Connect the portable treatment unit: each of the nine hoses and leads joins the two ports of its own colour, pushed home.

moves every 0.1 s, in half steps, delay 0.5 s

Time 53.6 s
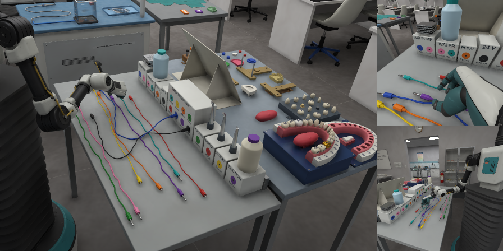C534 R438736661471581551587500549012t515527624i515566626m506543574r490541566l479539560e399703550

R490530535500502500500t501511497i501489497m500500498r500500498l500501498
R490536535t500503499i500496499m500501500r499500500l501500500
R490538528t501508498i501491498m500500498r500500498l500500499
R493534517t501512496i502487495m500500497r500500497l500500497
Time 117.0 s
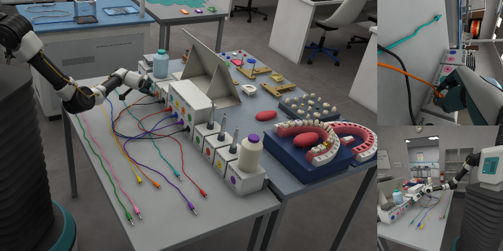C534 R483739670563571531457500590001t515536624i516558626m507545563r490542556l478541551e419693570

R509496504499492498500
R509496504
R507496505502498499500
hold
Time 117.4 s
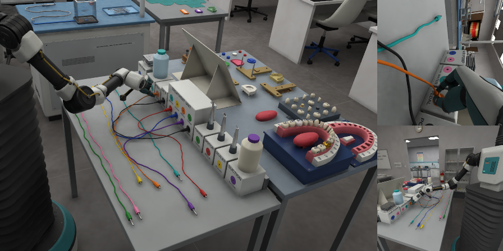C534 R484739670563571533454499589001t516535624i516558626m507545563r490542556l478541551e420693570

hold
Rt499525490r500501499
R509496504t501535483i507464480r500501500
R513496507499498498500t501538480i507462477
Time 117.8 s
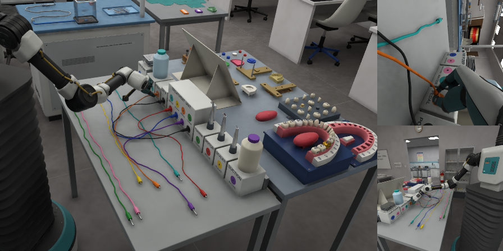C534 R485739670561571535450500587001t517535624i516558626m507545563r490542556l478541551e422691571

R515494508501494497500i508461477
R518492508501494497500
R521494509501494497500
R524496510501494497500t503537480
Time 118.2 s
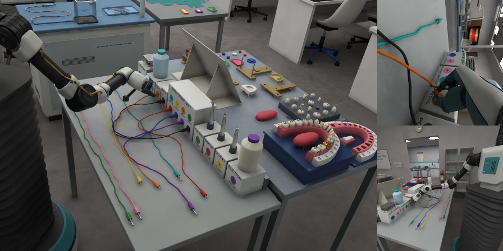C534 R485739670560571536449499586001t517536624i516558626m507545563r490542556l478542551e422691571

R519496510
R518494508501498497500
R516494509
hold
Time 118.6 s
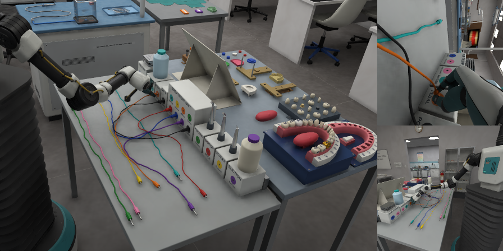C534 R486739671559571538446500584000t517537624i516558626m507545563r490543556l478542551e423689572

hold
R508496507501508497500t501533484i507463480
R500496504501514497500t500530486i506466482
R495498503501516497500t500528487i506468484
